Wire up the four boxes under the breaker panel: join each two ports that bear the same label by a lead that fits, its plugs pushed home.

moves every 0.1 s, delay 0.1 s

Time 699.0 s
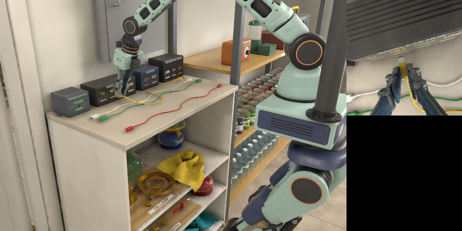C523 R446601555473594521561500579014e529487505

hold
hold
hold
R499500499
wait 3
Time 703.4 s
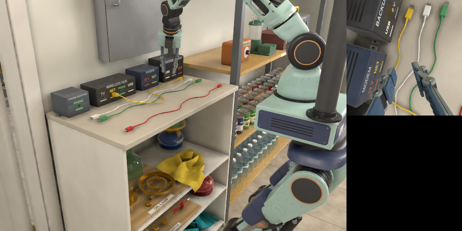C523 R499590614500594535595510472035e534486518

R535508555502528501500
R530512552501526501500
R517520538501517501500
R504524522501509501500
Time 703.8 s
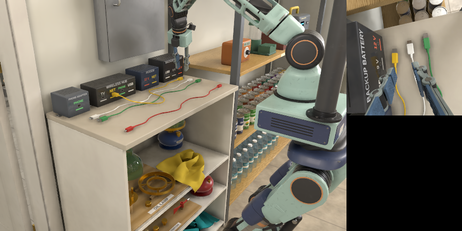C523 R512596635511594533579512440035e530500533

R497516509
R498506502
hold
hold
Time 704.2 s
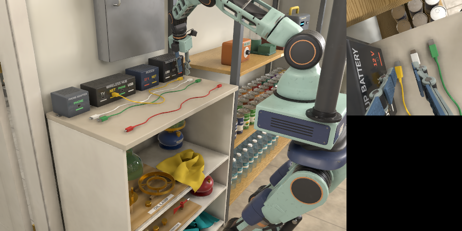C523 R511600637512593534577512438035e529504536

R499500500
hold
R496502502501503501487
R489505505503507503500
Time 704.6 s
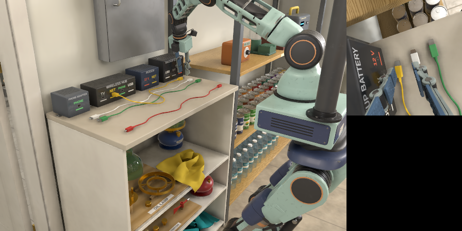C523 R511600638512593534576513437032e529504536

R487509507503508503500
R492512506
R497514504501502501500
R498513501
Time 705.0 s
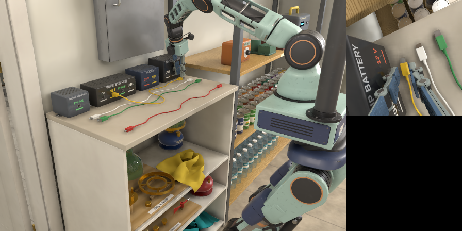C523 R507606640512593536570518431022e527510537

R499509499499500500500
R500505499498500498500
R501502500496500496500
R501502500494500494500
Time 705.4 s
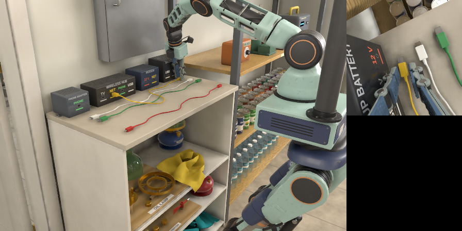C523 R507608640515593533571513431022e526513539

R502502499494500493500
R502503498494499493500
R501501498495499495478
R501500499497500498500
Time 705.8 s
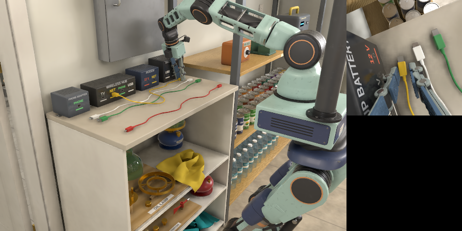C523 R507609639523594525572500431018e527520544

hold
hold
hold
hold
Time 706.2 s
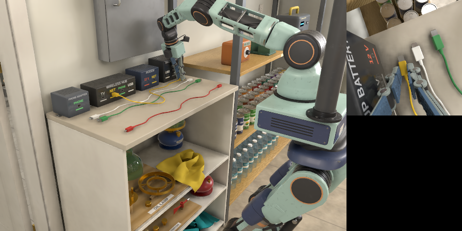C523 R507609639523594524572500431014e527521545

R504493497
R510479492500499500500
R510471484500491500500
R505474475500479500500
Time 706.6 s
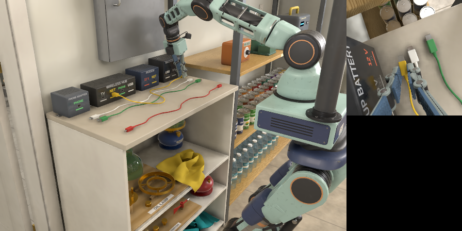C523 R511600634520594527578501438014e528511540

R500480469500471499500
R497484468500467499500
R496489471500467499500
R494492473499467499500
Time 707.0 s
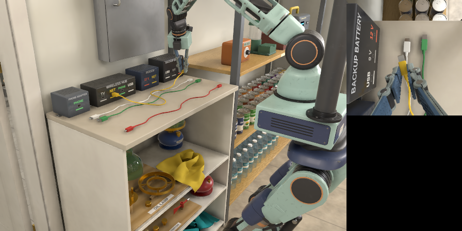C523 R509594621506594534598500482014e534490526

R490495474499467500500
R487497476499467500500
R484501479500467500500
R481504481500467500500
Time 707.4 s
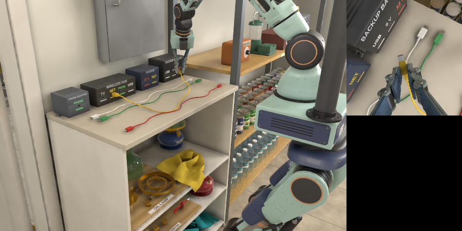C523 R504593612491594533597500526014e545479524

R479507483500467500500
R477509484499467500500
R476510488499469500500
R476511493500474500500
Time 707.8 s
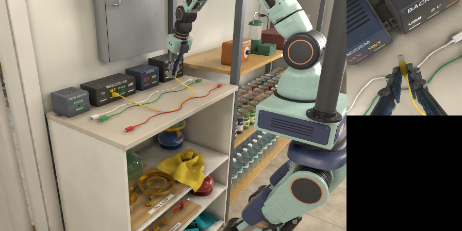C523 R494597605477594525573500568014e552477531

R477511500500483501500
R479511508500492501500
R485509509500497500500
R493505504
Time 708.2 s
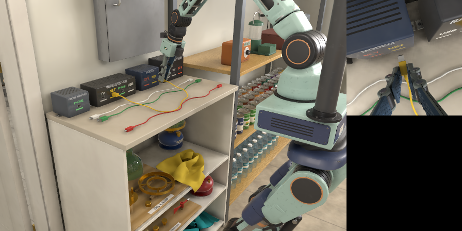C523 R485601607473594521561500579014e550483538

hold
hold
hold
R497499502
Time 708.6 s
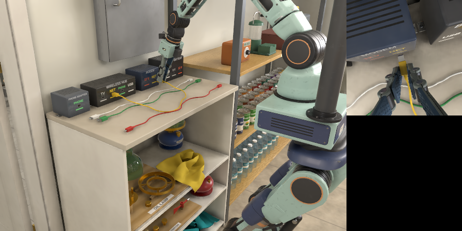C523 R485601607473594521561500579014e550483538

R494499504
R492500505
R491500506
R490500508500500501500
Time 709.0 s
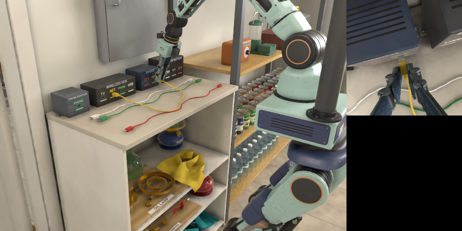C523 R482601609473594520561500579014e548485539

R488500510501500502500
R487500510502500502500
R486500511503500503500
R488500510
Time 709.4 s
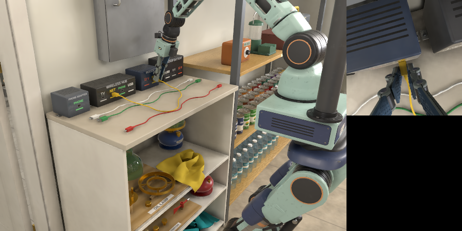C523 R481601610473594520561500579014e547488540

R489500509
R494500505502500502500
R499499501501501501500e499497494
R500499500e498497495
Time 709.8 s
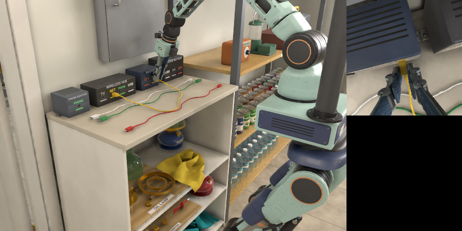C523 R481601610473594520561501579014e547487539

hold
hold
R500499500500500500500
hold
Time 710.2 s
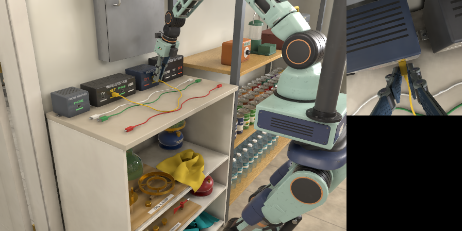C523 R481601610473594520561500579014e546487539

hold
R500499500501500500521
hold
hold
